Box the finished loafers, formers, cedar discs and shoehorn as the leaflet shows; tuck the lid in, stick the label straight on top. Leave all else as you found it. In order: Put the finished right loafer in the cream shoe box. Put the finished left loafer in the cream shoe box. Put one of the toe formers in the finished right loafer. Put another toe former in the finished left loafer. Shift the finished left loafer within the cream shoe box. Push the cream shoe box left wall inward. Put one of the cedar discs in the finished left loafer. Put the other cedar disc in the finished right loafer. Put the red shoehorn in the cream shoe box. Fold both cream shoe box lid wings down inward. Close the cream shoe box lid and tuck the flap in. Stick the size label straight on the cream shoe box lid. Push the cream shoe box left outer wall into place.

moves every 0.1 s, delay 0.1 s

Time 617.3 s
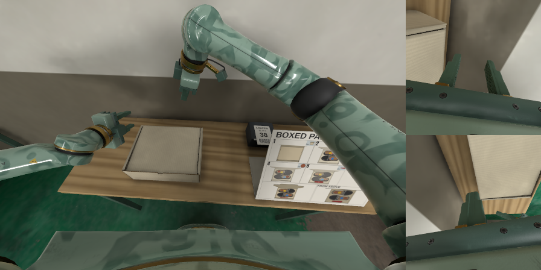C553 R482577348471594517497517401000e559548309 L427598342515544588500411545042e364550253 E500553

hold
L502500499
L513501498500502499500
L525502496499504499500
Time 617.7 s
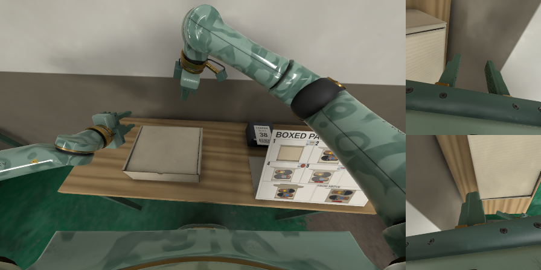C553 R482577348471594517497517401000e560548309 L428598342516544588500411545042e364550253 E500553

L535504494499506499500
L543505492499507498500
L548505491499507497500
L551505491499508497500e518518527
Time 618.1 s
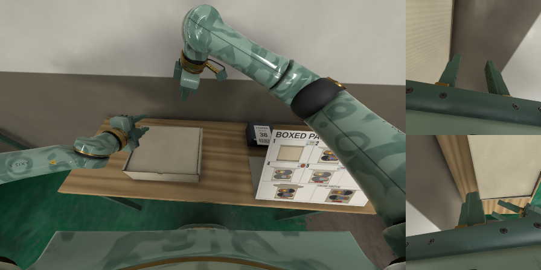C553 R482577348471594517497517401000e559548309 L445600339525545586502411546042e367556260 E500553

L553505491499509497500e522518529
L553505491499509497500e524520527
L552506491500508497500e527521525
L552505491500508497500
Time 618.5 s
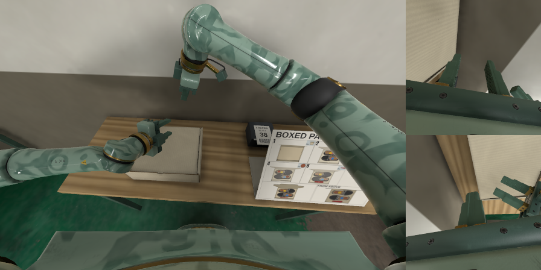C553 R482577348471594517497517401000e559548309 L468603335538545581504412547042e377564272 E500553

L552505490500508496500
L552505490501508496500
L552504490501509496500e534517519
L552504490501509496500e535515518
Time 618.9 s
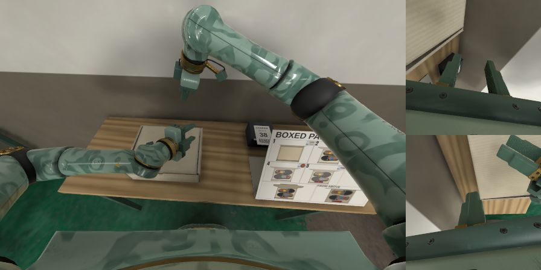C553 R482577348471594517497517401000e559548309 L492606331550542576505411545042e391574282 E500553

L552505491501508496500e536515514
L552505490502508496500e538515511
L552504490502508496500e538513509
L551505490502508496500e538512508
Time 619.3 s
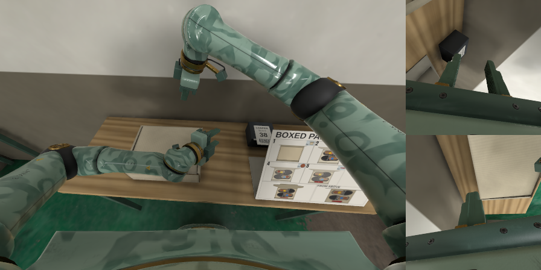C553 R482577348471594517497517401000e559548309 L515608327561536570505410543042e407581289 E500553

L551506491503508496500e539511506
L551508493503507496500e540511503
L548514497503505497500e541511499
L544520502504503498500e542511495
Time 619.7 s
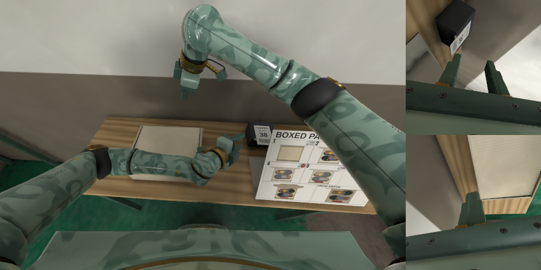C553 R482577348471594517497517401000e559548309 L538611324570530565503408539042e425586291 E500553

L539527508504500499500e541512491
L533531512504498500500e540511488
L522526512504498501500
L513519509503498501500
